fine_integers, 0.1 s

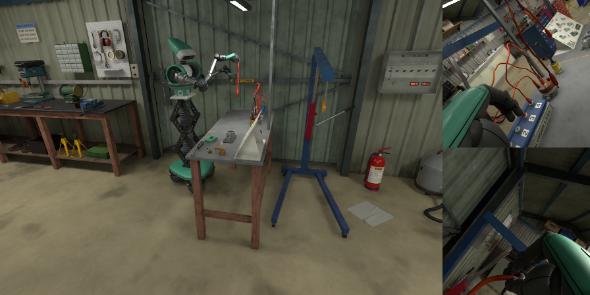R 567 48 1417, 71 24 -66, 63 20 75, 0, tips 16 40 125, 25 52 126, 7 51 126, -10 43 56, -22 42 51. L 421 395 1174, 25 -26 -93, -66 66 -36, 46, tips 15 -16 124, 24 -78 126, 7 -77 126, -10 -40 66, -21 -39 59. Base. Camera 1058 -2371 1574, -26 88 -39, 96 26 -4
56739,4778,141748,14722,20219,9158,0,1552,4027,12535,2546,5170,12618,654,5093,12587,-995,4318,5577,-2172,4192,5059,42060,39488,117376,-11276,27367,-5203,4617,1505,-1634,12448,2355,-7754,12581,682,-7749,12573,-980,-4003,6609,-2124,-3924,5935,0,0,0

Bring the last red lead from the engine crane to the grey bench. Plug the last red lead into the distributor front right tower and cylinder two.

56728,4777,141764,14726,20222,9160,0,1731,6430,11564,2085,3903,12121,529,4094,12036,-995,4317,5577,-2172,4192,5059,42055,39497,117376,-11275,27366,-5200,4617,1505,-1634,12448,2356,-7753,12581,682,-7749,12573,-980,-4003,6609,-2124,-3924,5935,1,8,1
